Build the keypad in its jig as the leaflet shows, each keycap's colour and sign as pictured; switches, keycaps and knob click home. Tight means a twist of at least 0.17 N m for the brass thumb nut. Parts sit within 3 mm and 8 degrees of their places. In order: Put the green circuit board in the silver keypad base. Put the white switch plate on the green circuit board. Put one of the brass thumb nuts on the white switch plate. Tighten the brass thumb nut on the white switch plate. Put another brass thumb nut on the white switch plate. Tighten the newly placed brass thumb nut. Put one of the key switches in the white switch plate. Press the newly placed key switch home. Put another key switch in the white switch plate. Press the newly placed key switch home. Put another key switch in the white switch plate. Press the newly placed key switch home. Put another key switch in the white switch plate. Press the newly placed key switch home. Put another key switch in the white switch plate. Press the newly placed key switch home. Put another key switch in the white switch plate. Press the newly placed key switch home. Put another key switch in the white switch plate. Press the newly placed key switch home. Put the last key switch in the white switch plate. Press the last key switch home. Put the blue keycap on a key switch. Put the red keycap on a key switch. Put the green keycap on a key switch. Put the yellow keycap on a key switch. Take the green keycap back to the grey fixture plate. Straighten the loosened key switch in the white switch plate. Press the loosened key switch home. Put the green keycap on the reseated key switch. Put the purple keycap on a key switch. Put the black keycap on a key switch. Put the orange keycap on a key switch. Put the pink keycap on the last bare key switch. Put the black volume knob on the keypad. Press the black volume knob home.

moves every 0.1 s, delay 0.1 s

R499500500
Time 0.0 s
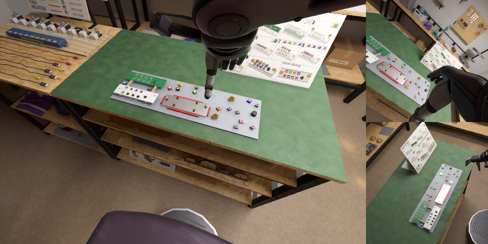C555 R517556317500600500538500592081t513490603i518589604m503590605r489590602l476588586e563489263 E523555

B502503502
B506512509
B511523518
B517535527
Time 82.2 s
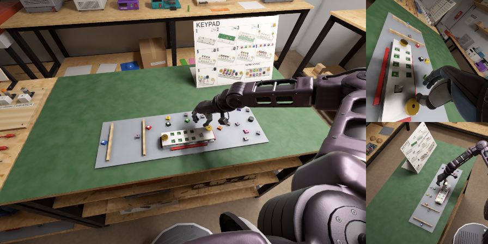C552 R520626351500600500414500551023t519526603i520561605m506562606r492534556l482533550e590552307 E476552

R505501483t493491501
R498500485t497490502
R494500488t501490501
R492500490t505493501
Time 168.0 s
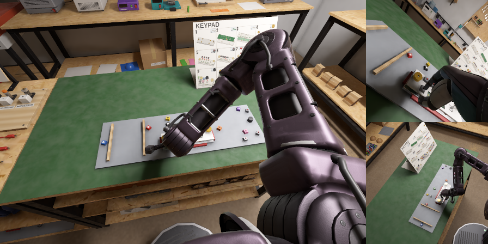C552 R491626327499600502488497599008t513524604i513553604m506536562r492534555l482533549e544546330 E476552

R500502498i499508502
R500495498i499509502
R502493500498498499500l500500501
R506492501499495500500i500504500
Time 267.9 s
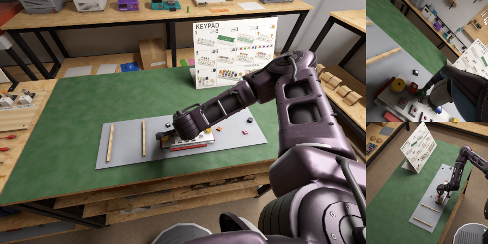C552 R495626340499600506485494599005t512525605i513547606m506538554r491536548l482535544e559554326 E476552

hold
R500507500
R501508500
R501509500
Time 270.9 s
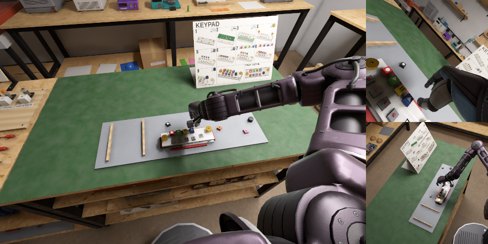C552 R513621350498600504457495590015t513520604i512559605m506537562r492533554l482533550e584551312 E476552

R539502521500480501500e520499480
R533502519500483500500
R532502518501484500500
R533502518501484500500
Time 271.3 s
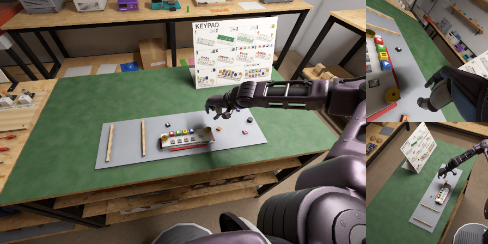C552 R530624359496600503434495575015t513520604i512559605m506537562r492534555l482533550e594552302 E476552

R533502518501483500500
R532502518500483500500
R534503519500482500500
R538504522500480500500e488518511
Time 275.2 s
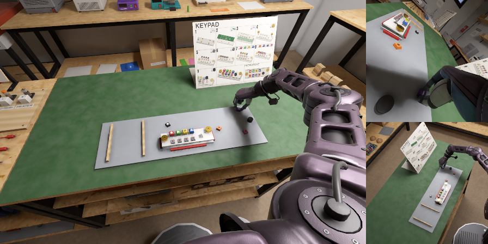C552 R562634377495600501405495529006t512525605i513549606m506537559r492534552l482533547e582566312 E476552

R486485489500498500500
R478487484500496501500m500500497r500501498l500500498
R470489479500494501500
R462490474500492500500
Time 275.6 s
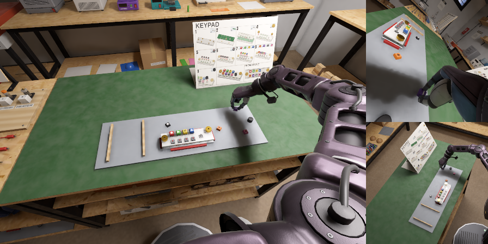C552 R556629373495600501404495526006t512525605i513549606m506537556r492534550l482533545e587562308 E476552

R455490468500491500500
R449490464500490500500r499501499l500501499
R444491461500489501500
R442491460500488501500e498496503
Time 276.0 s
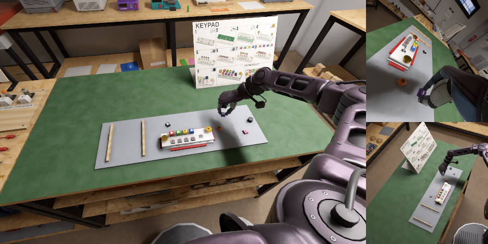C552 R539625361495600501401495514005t512525605i513549606m506537555r492535549l482534544e591559304 E476552

R441492459500487501500e493496508
R443493461500488500500e489496512
R446495463500489500500
R451496466499490500500
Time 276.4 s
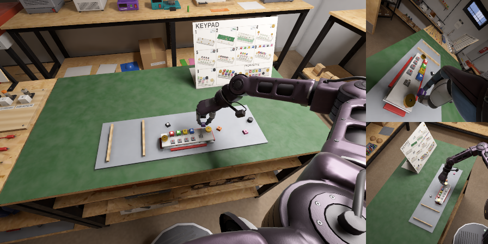C552 R516622345495600500400495497005t512525605i513549606m506537555r491535548l482534544e589558307 E476552

R456497469499491501500
R464499475500493501500
R473501481500495500500
R481504486500496500500
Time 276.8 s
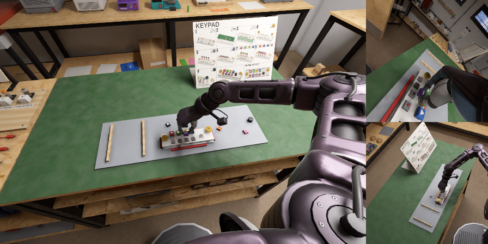C552 R501622334495600499401495486005t512525605i513549606m506537555r491535548l482534544e583558312 E476552

R488506491
R493506495
R497503497
hold
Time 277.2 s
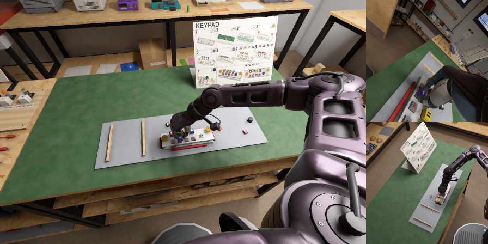C552 R496624331495600499401495484005t512525605i513549606m506537555r491535548l482534544e579560315 E476552

R500500499500499500500
hold
hold
R498500500500499500500
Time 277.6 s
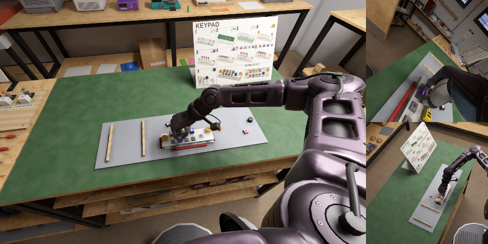C552 R496624331495600499402495483005t512525605i513549606m506537555r491535548l482534544e579560315 E476552

R497501500500497500500
hold
R499501499500498500500
R499501499
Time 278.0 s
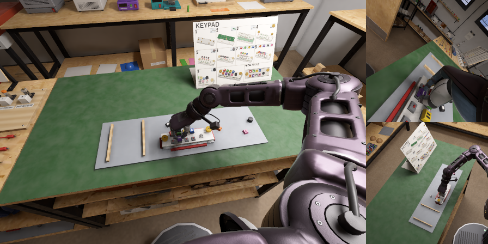C552 R496624331495600499402494480005t512525605i513549606m506537555r491535548l482534544e578560315 E476552

R499502499
R499502499
R499502499
R499501499t500510497i502491497
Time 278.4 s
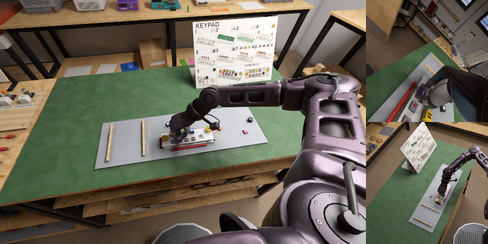C552 R496625331494600499402494479005t513525605i513549606m506537555r491535548l482534544e578561316 E476552

hold
hold
R499502500t501515496i502486495
R499503500t502521493i503480491
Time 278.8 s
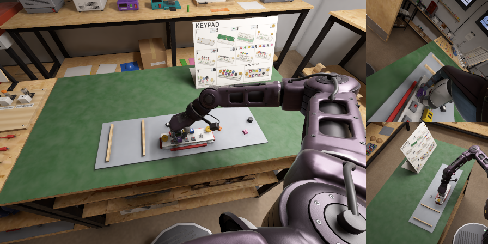C552 R496625331494600499402494480005t512525605i514549606m506537555r491535548l482534544e578561316 E476552

R499504500t503522492m500501499r500501499
R499505500l500501499
Rm500500498
Rr500500499
hold
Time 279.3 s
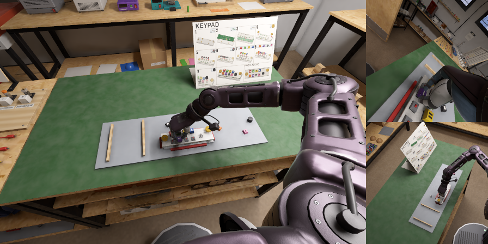C552 R496626332494600499402494480005t512525605i513548605m506538553r491536548l482535543e578561316 E476552

hold
R499506501
R499508501
R499509501
R499510501
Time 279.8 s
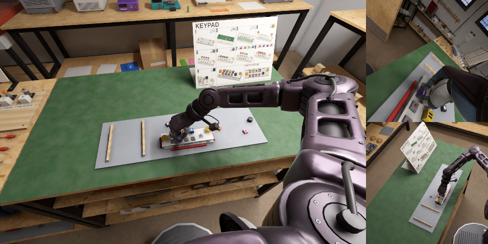C552 R495626332494600499402494480005t512525605i513548605m506537553r491536547l482535543e577562316 E476552

hold
hold
R500504500
R500500499
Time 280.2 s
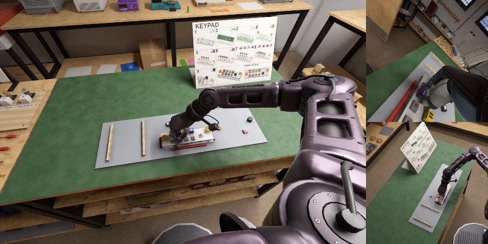C552 R495627332494600499402494480005t512524605i513547605m506537553r491536547l482535543e577562317 E476552

R500498499e501495500
R500496499
hold
hold
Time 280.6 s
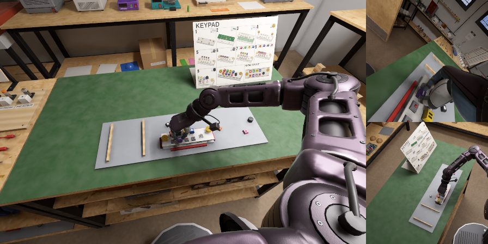C552 R496625331495600499402494479005t512525605i513548605m506537553r491536547l482535543e578560316 E476552

hold
R499499500t501511497i502490496
Rt500499500i500499500
R499498499t500498500i500502500
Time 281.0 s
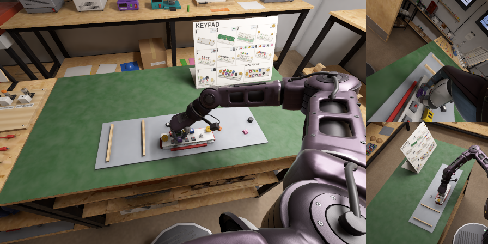C552 R496625331494600499402494480005t512525605i513548605m506537553r491536547l482535543e578560316 E476552

R499495499t500496500i499504500
R499493499t500493499i499510499m500500502r500500501l500500501
R499492499500501500500t500495500m500499506r500499504l500498504
R498492502500505500500t501498500m500499504r500499503l500499503
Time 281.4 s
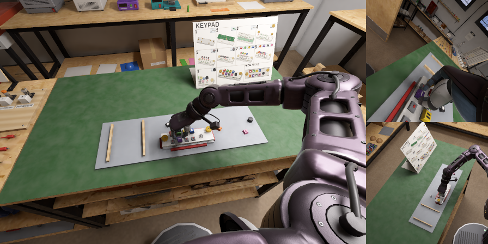C552 R496624331494600499402494480011t512521605i513552605m506537553r491536547l482535543e578560316 E476552

R496493507500511500500t501501500i500502500m499500505r500499505l501498504
R491496516500523499500m499500505r500500503l500500502
R487499523500535499500l500500502
R484502527500542500500m500500502r500500502l500500501e491506505
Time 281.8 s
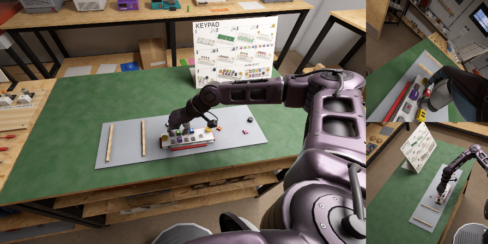C552 R494622335495600499400495495016t513519604i513559605m505536559r491535552l482533547e578558316 E476552

R483503528500544500500m500500501l501500501e489521504
R483504530501544500500l501500501
R483506532502546500500r500500501
R484509529502542501500l500500501
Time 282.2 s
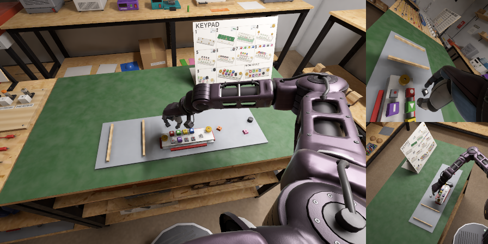C552 R488623346496600501413496549016t513519604i513559605m505536561r491535554l482533549e573563318 E476552

R488514520501531501500m500501501r500499501
R492516512501519500500
Rl500499501
R499504500501503500500
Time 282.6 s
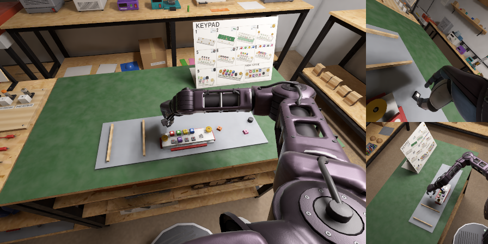C552 R484628355496600503442495582016t513519604i513559605m505536562r491534555l482533550e565571321 E476552

hold
R500500499
hold
R499504499
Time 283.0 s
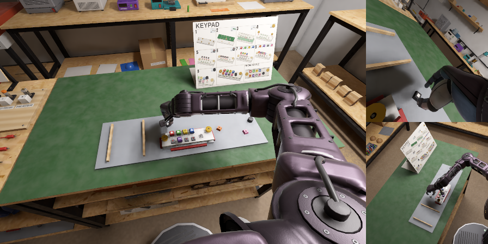C552 R484629355496600504445494583016t513519604i513559605m505537562r491534555l482532550e564572321 E476552

R499510499
R500514499
R500513499
R500508499
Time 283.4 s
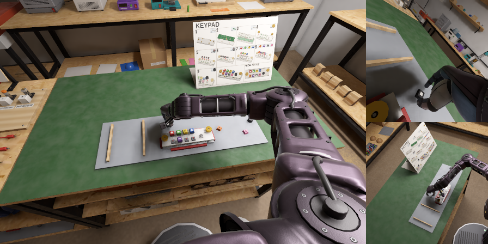C552 R484633355496600504444495583016t513519604i513559605m505537562r491534555l482532550e563574321 E476552

R499503499
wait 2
Rt500502500
Rt500505500i500497500
hold
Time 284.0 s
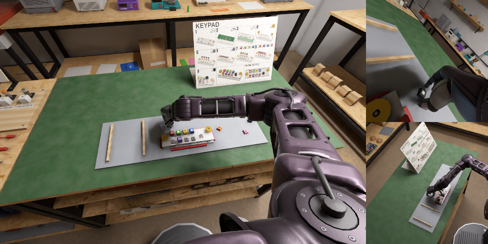C552 R484634355496600504444495583016t512520604i513559605m505537562r491534555l482532550e563575320 E476552

Rt500505500i500496500
Rt501506500i500496501
hold
Rt500507499i500495500
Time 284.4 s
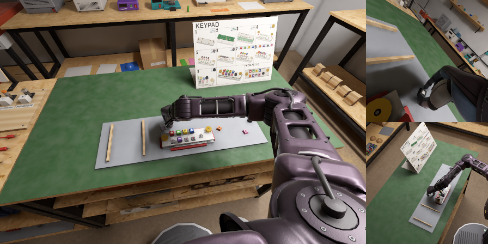C552 R484634355496600504444495583012t512521605i513555606m505537562r491534555l482532550e563575321 E476552

Rt501508499i501493499
Rt500508499i500493499
Rt500502499i500498499
Rt501507498i501495498m500500499r500500499l501500499
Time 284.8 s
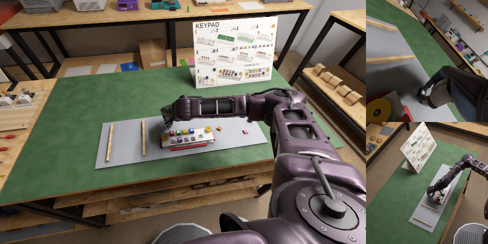C552 R484634355496600504444495583006t512525605i513550606m505537563r491534555l482532550e563575321 E476552

Rt501510497i501493497m500500497r500500497l501500498
Ri501494498
R501488497500501499500t501509498m500500497l501500498
R504472494500503499500m500500497r500500498l501500498e507484502
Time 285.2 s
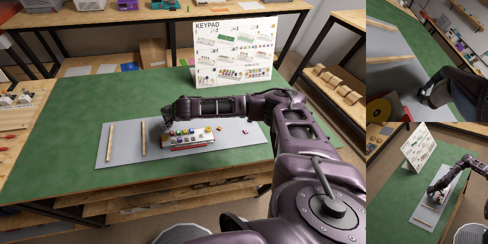C552 R484634355497600504444495583005t512525605i513550605m505537560r492534553l482532549e563575320 E476552

R511466486500507500500r500500498
R519472477500512500500
R526483468500516500500i501493498m500500497r500500498l500500498
R531491462500519500500e519498490
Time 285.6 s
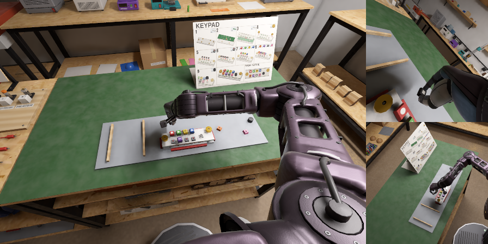C552 R489623349497600504454495589005t512526605i513550605m505537558r492533551l483533547e567570320 E476552

R529497464500519500500e515492494
R523500469500516499500e503475504
R518502475500513499500e493461511
R514505483500509499500m500500499r500501499l500501499e491462511
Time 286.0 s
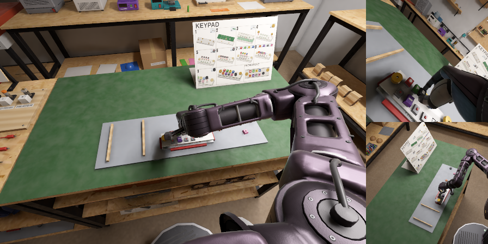C552 R500622336498600505476494597005t512526605i513550605m505537555r492533550l482533545e573566318 E476552

R510507489499506499500e491473508
R505505494499503499500e494488504
R501502497e497496502
hold
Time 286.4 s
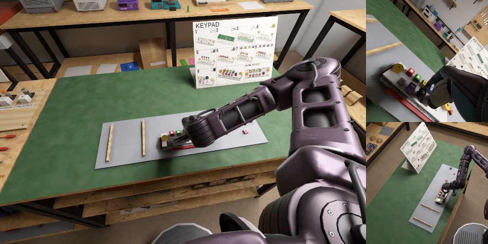C552 R503624332499600505483495598005t512526605i513550605m505537554r492534549l482534544e569555321 E476552

Rr500501499l500501499
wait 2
R500502500500501500500
R500503500
R499503500
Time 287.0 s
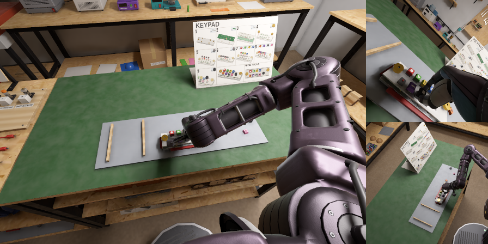C552 R503624333499600505484495599005t512526605i513550605m505537554r492535548l482534543e569555322 E476552

R499503499
R499503499
hold
hold
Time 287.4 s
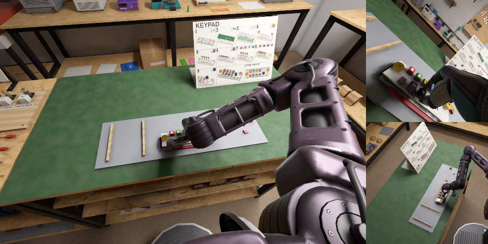C552 R503625333499600505484495599005t512526605i513550605m505537554r492535548l482534543e569556322 E476552

hold
R500501499500501500500t502513496i502488496
R500502499t502519493i503482493e499497501
R500503499t502520493m500500499r500501499
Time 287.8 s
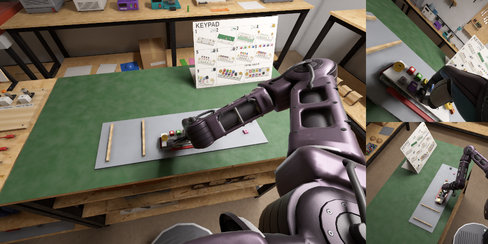C552 R504625333499600505484495599005t513526605i513550605m505537554r492535548l482534543e569556322 E476552

R500504499
Ri503482492
R500504500l500501499
hold
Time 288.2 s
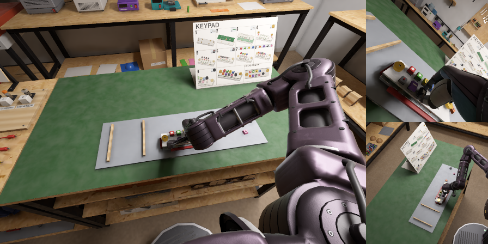C552 R504626333499600505485495599004t512527604i513550605m505537553r492536547l482534543e568556322 E476552

hold
R500505499
R501507499
R501508499
R501509500
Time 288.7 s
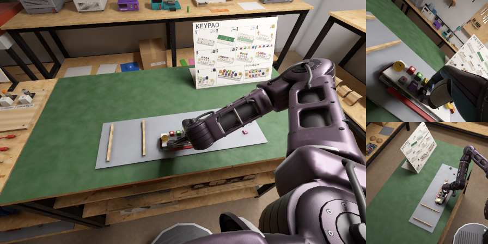C552 R504627333499600505485495599004t512527604i513550605m505537553r492536547l482535543e568556322 E476552

R501509500
R501507500
R500503500
R499499500
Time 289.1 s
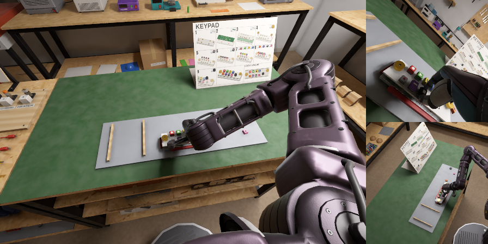C552 R504627333499600506485494599004t512527604i513550605m505537553r492536547l482535543e568557323 E476552

R499497500
R499496499e498495501
R499496499
hold
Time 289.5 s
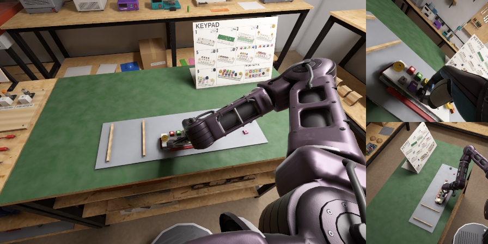C552 R504626332499600505485495599004t513527604i514549605m505537553r492536547l482535543e568556322 E476552

hold
hold
R499499499t501515495i502486495
Rt501505499i501495499
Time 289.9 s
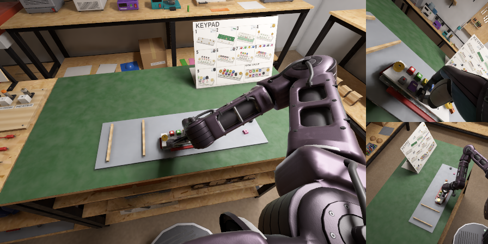C552 R504625332499600505485495599004t513527604i513549605m505537553r492536547l482535543e568555322 E476552

R499498499t500499500i500501500
R500495499t500497500i500503500
R500492499t500495500i500505500
R500491499500501500500t500494500i499508500m500500502r500500501l500499503e501491500
